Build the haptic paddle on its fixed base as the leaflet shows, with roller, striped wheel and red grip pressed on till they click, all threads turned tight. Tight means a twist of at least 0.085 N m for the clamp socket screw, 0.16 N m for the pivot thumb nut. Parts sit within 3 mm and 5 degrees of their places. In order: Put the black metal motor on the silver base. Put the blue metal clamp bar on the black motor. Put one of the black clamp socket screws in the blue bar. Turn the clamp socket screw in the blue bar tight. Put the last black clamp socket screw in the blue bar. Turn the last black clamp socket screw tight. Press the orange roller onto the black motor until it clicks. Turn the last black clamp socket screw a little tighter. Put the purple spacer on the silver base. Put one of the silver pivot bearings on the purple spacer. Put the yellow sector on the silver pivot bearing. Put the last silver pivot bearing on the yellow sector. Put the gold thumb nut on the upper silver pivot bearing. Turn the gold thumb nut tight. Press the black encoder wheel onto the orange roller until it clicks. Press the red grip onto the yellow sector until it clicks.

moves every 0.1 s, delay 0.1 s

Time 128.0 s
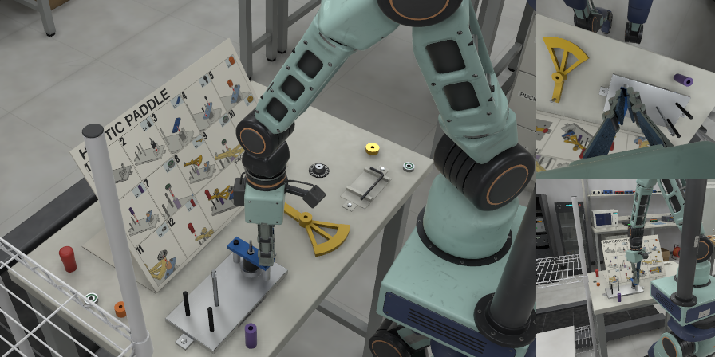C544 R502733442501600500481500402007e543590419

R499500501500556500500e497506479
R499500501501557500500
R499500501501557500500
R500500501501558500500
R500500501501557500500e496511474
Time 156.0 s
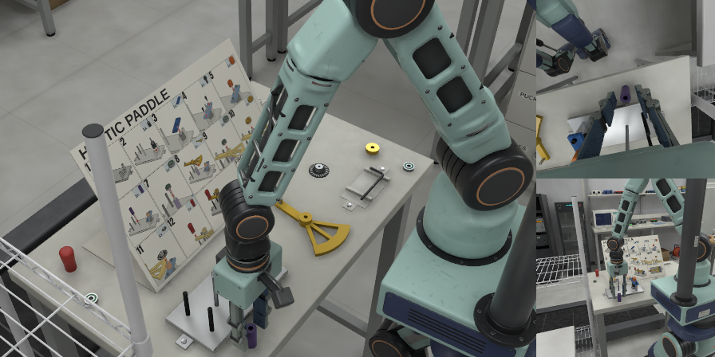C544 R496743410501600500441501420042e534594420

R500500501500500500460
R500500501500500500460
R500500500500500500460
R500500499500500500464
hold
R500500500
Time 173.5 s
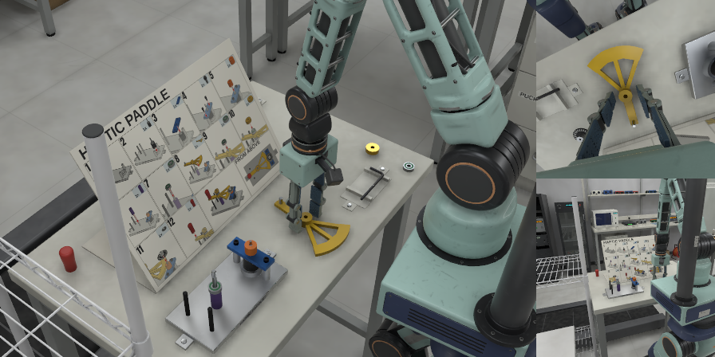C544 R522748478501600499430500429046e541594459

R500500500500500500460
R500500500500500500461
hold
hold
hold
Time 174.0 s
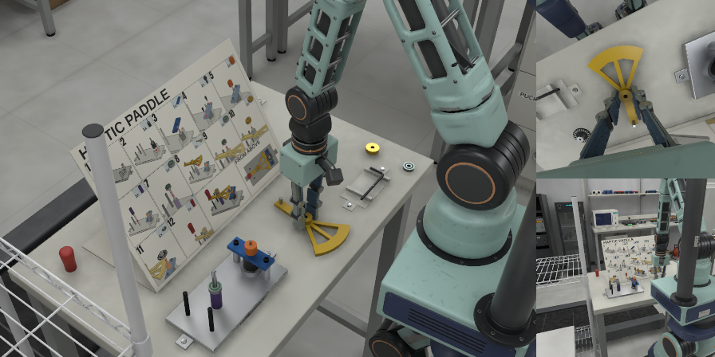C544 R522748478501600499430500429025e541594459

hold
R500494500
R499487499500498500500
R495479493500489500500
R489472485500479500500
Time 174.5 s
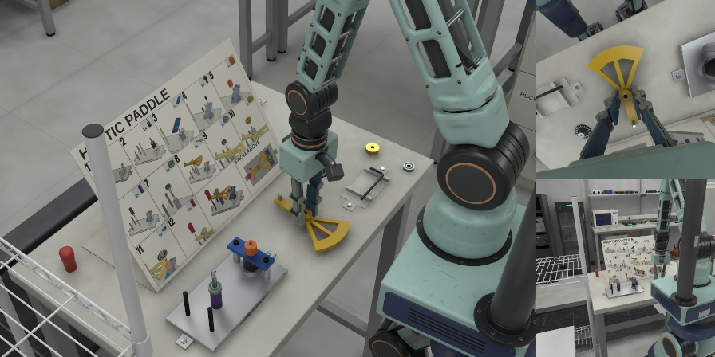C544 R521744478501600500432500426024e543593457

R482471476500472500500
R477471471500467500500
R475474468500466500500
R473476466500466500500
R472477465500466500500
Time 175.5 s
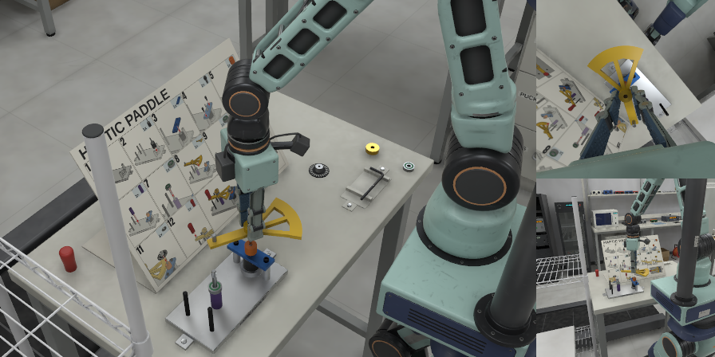C544 R494718444501600501546500411024e555584439

R472496464500470500500
R475502467500474500500
R481510476500484500500
R490515488e483507496
R497510496499500501500
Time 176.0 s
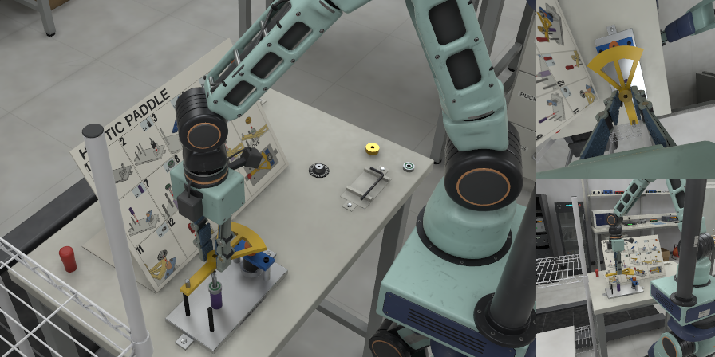C544 R481719428502600501580500440024e544588437

R499503499
hold
R500500500
hold
R500504500
R500508500
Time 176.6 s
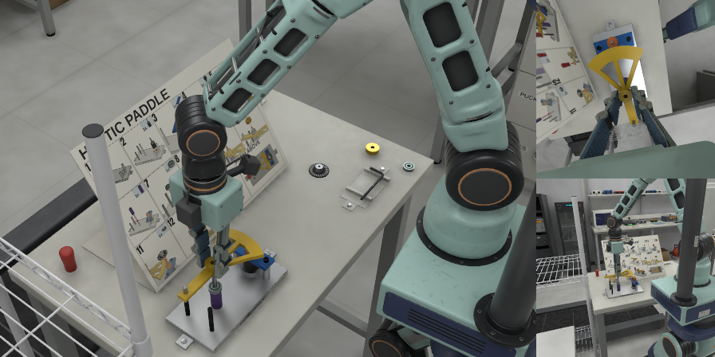C544 R480721428501600501580500439024e542589437

hold
hold
hold
R500510500
R500520500
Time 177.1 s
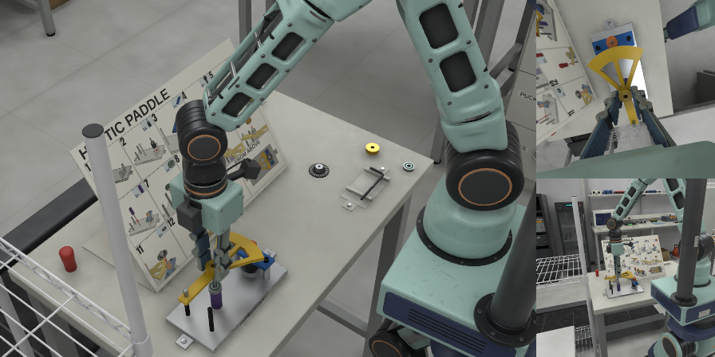C544 R480723428501600501580500439024e541590437

R500522500
R500518500
R500510500
hold
hold
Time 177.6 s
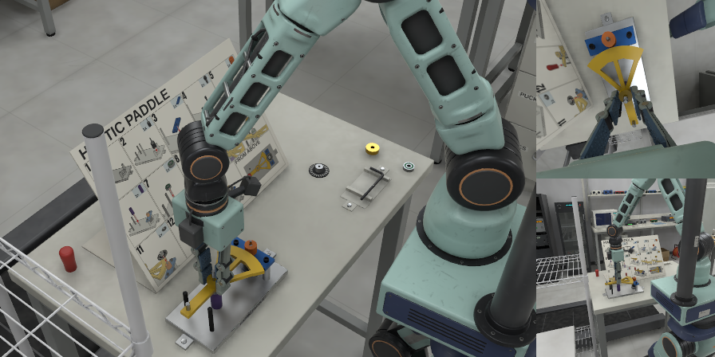C544 R480732428501600501580500439024e534593437

R500501500500500500513
hold
hold
hold
hold
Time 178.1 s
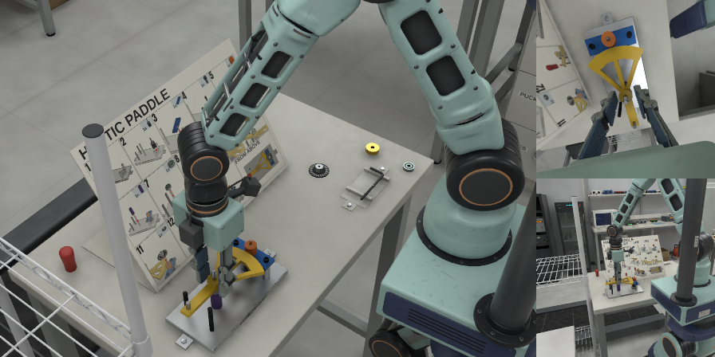C544 R480732428501600501580500440038e534593437

hold
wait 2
R500491500
R500481500
R500476501
R500476503
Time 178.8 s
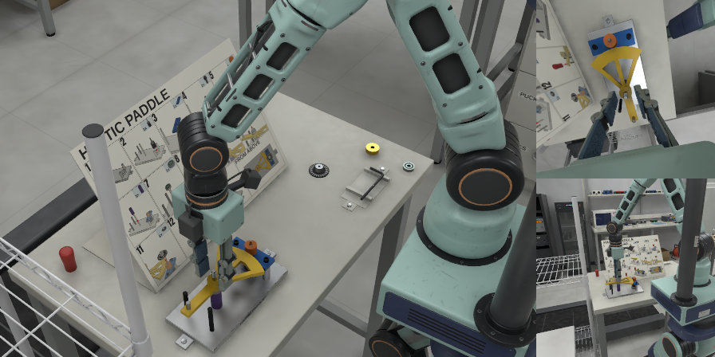C544 R480726428500600501580500439038e537592437

R501477514500504500500
R504479528500508500500
R514484539500511500500
R524490543500512500506
R530495543500512500500
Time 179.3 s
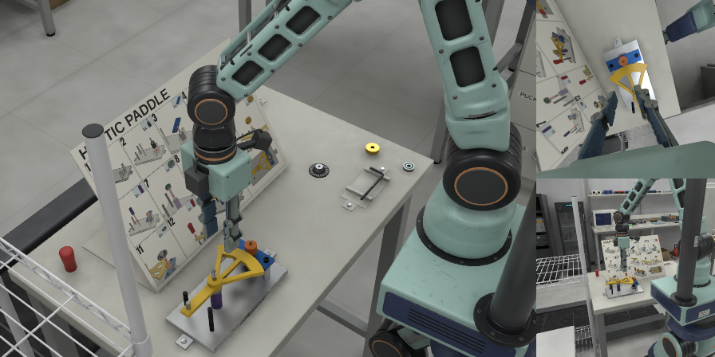C544 R485716441500600500571500430038e548587439

R533498543500512499500
R534501542500512499500
R535503541500512500500
R536504540501512500500
R536504538501512499500
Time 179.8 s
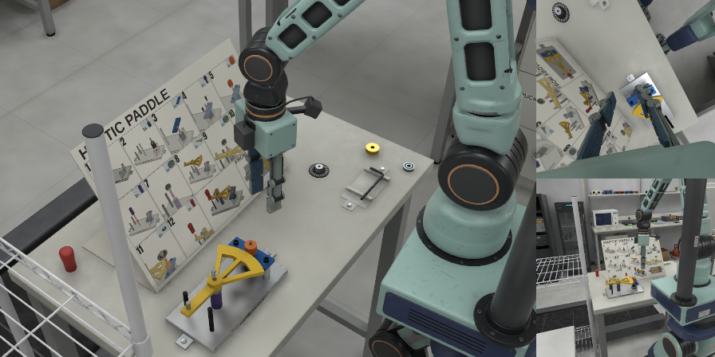C544 R504715464500600499553500415044e561583441

R537506538501512499500
R537507538501512500500
R539508537500512499500
R538508536500512499500
R539509536501512499500
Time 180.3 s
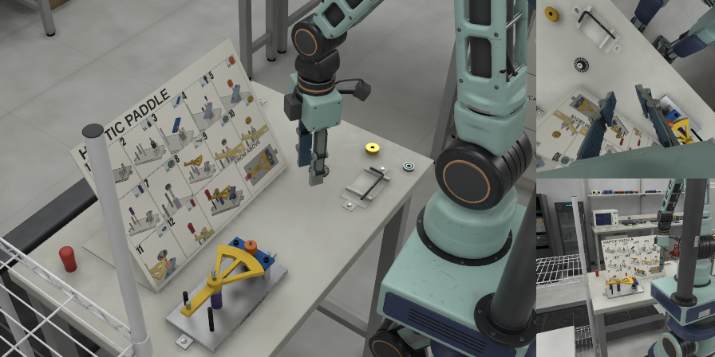C544 R525719484500600499532499405044e566582444

R540510536501512499500
R540511535501512499500
R540512534501512500500
R540512533501512500500
R541514532501512499500
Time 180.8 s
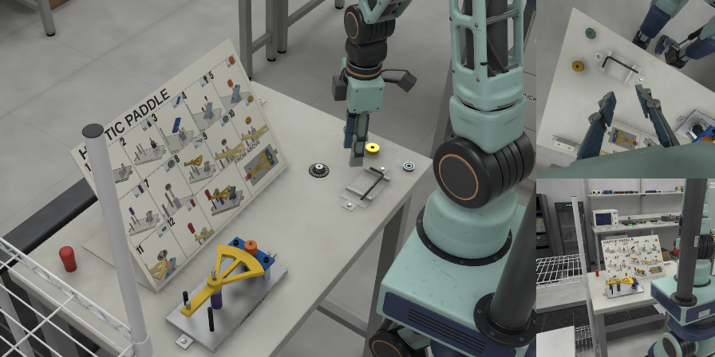C544 R547725502499600499509499400044e567584453

R542516530500512499500
R542518528500512499500
R543521524501510499500
R540523518501507499500
R531521508
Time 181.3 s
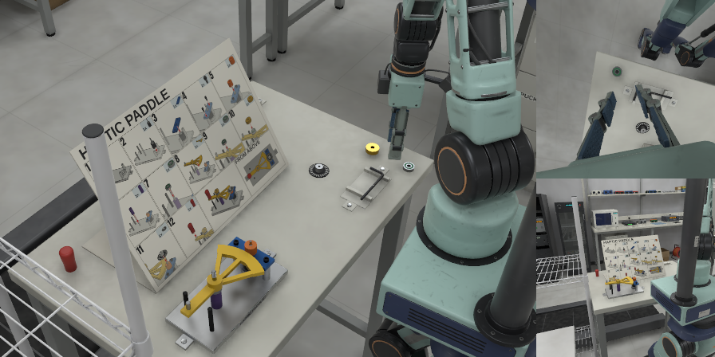C544 R571735517500600499489499401044e569590469

R520517501
R510510498
hold
hold
hold
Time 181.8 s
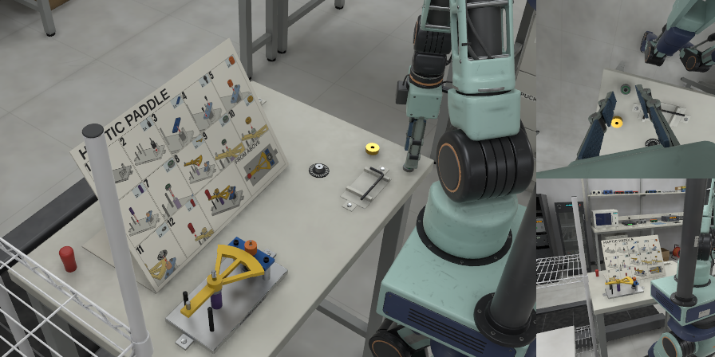C544 R578741517500600499487499401044e572593477

R500509500
R500518500
R499518500
R499512500
R500506500
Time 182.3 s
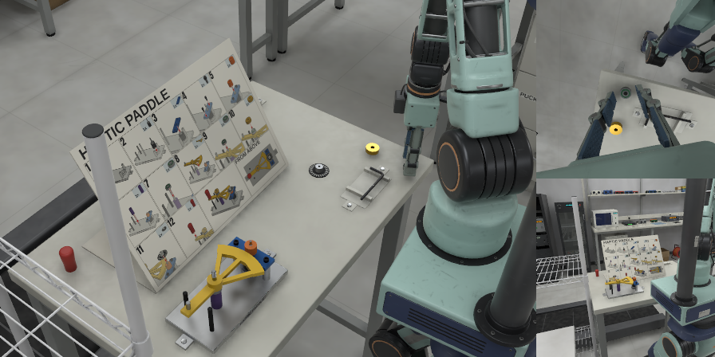C544 R578747517500600499487499401044e572596482

hold
hold
R500500499500500500460
R500500499500500500460
R500500500500500500460
R500500500500500500465
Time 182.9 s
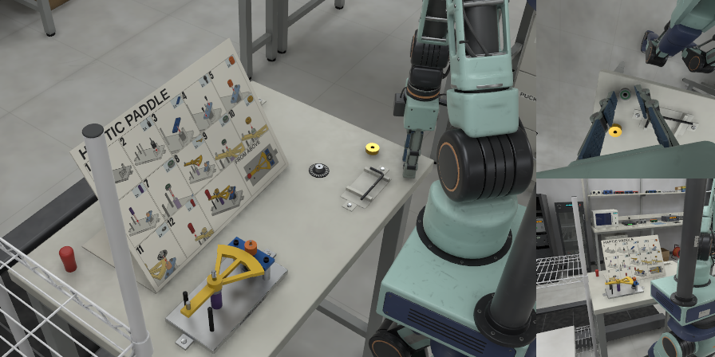C544 R578749517500600499487500401035e573597484

R500500500
hold
hold
hold
R500494500
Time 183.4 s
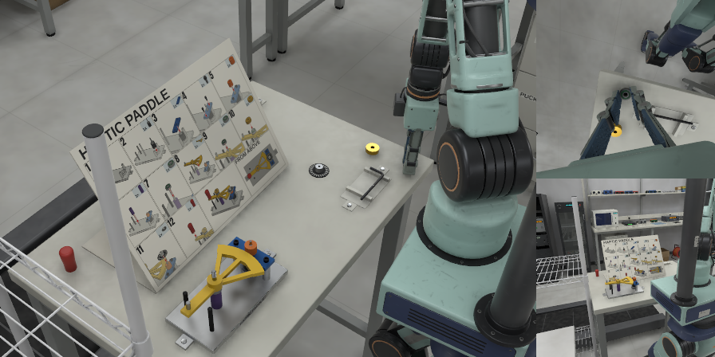C544 R578748517500600500487500401021e573597484

R498487500
R487480500
R474476499
R464476491
R460478481
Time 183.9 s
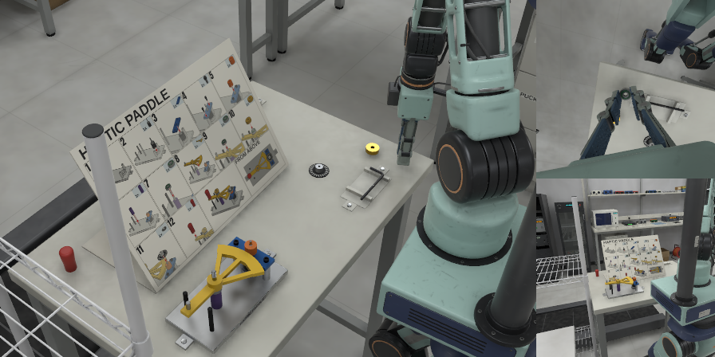C544 R572740517500600500487500401021e569593476

R459481475
R457483471
R459486470
R459486468
R460488467
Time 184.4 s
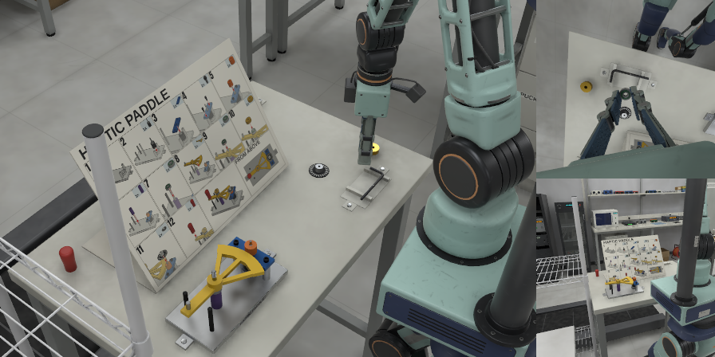C544 R550730504501600500487500401021e563586458

R460489467
R460490466
R460490465
R461490464
R462491464
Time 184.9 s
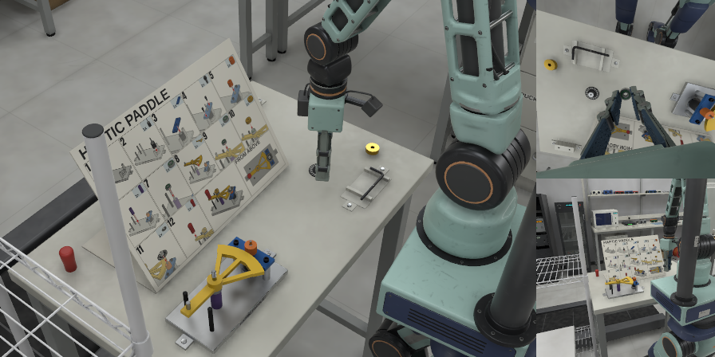C544 R527724486501600500487501401021e562584446

R462492462
R463493463
R463494462
R463495461
R464496460
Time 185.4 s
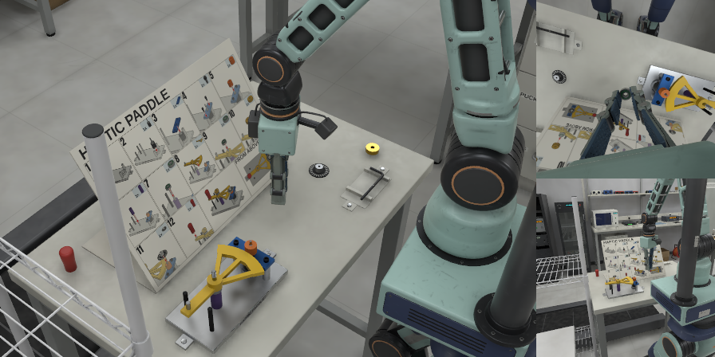C544 R506719466502600501487501401021e558584440

R465496460
R466497459e483505488
R469499459e482506487
R472502457
R476504458
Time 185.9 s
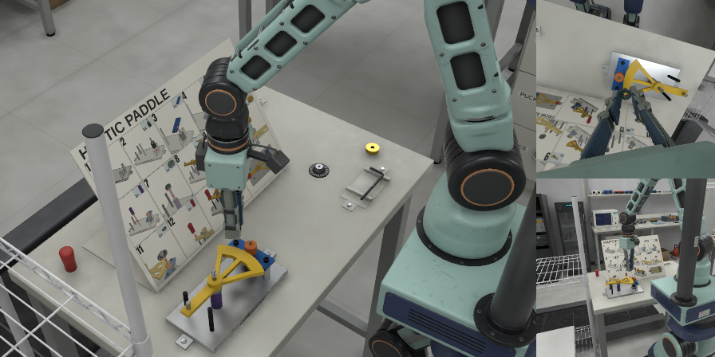C544 R487718444502600501487501401021e548586435

R487507465
R497509475
R501506487
hold
hold
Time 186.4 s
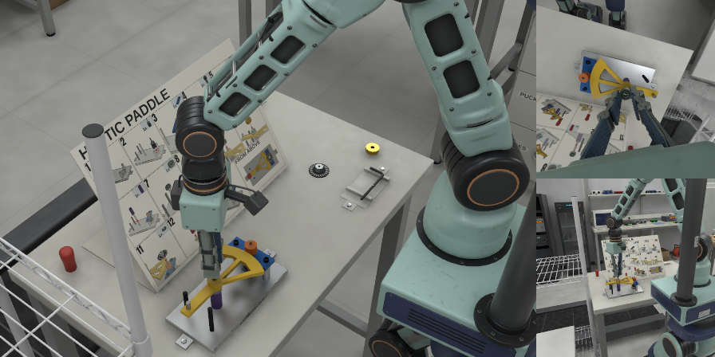C544 R480721428501600501487501401021e542589430

hold
R500505501
R500509500
R500507500
hold
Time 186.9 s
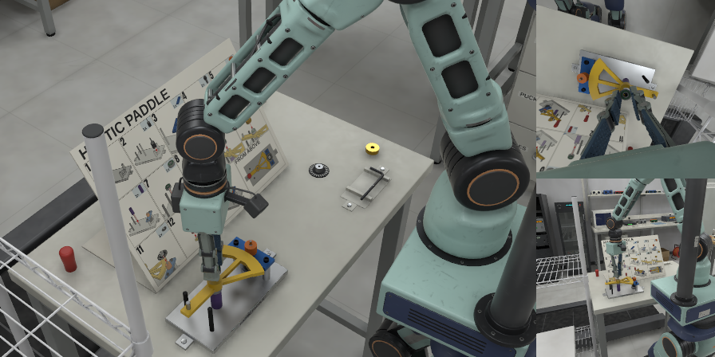C544 R480722428501600500487500401021e541590430

hold
R500502500
R500501500500500500511
R500500500
hold
hold
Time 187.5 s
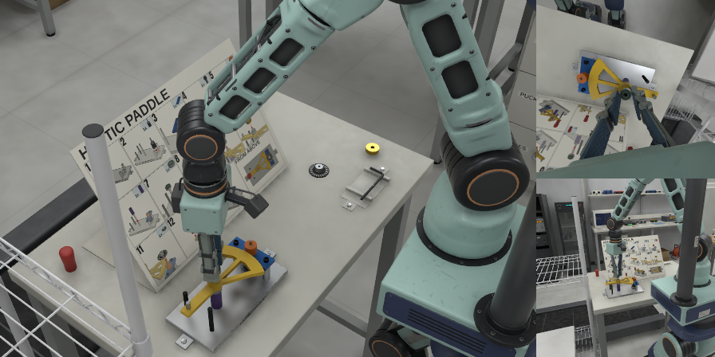C544 R480723428501600500487500401029e541590430

hold
R500496500
R500493500
R500494500
hold
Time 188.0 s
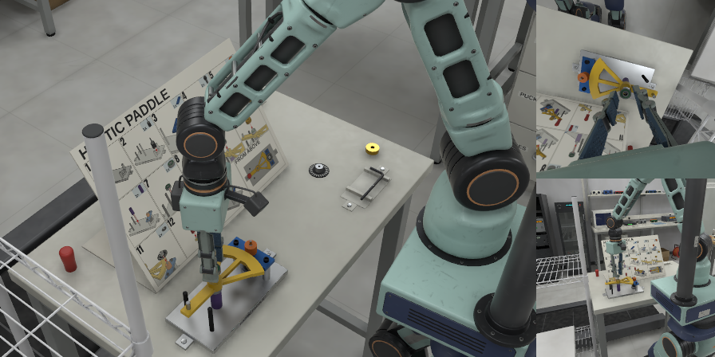C544 R480721428501600500487500401032e542589430

R500500500
R500500500500500500480
hold
hold
hold
